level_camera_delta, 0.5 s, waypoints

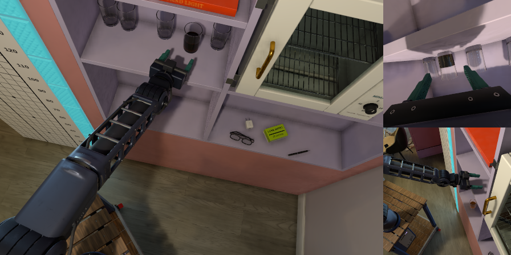R 35 812 597, 37 30 88, -92 0 38, 78. Camera 2126, 9 92 39, 100 -10 0

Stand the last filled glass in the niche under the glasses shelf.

R508495518500501500500
